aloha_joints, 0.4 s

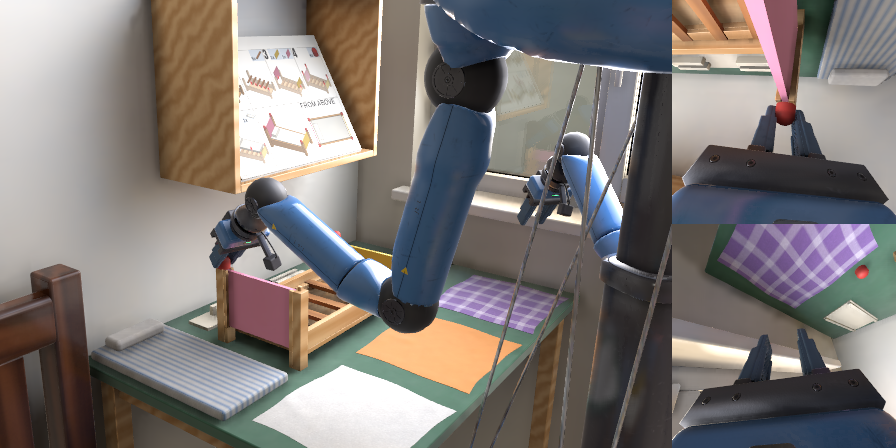R joints 8 -3 135 0 -97 -1, 483 -274 952, 57 -8 -82, 13 99 0, 38. L joints 31 5 113 11 -75 -14, 548 444 921, 68 19 -71, -26 97 0, 25. Torso joints 652. Base. Camera -739 779 1399, 87 -39 -29, -41 -91 2
[0.533, 0.094, 1.979, 0.194, -1.311, -0.243, 0.26, 0.147, -0.055, 2.352, 0.007, -1.685, -0.009, 0.40, 0.652, 0.000, 0.000, 0.000]

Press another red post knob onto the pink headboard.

[0.532, 0.096, 1.978, 0.193, -1.315, -0.242, 0.40, 0.147, -0.056, 2.352, 0.007, -1.684, -0.009, 0.40, 0.653, 0.000, 0.000, 0.000]
